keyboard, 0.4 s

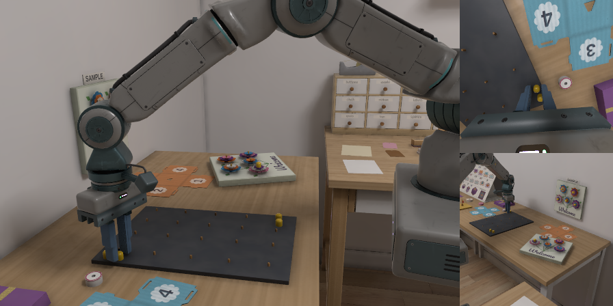R -202 349 601, -1 100 0, -51 0 -86, 21. Base. Camera 1175, -1 28 96, 100 2 0

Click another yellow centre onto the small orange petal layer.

> r7 x21
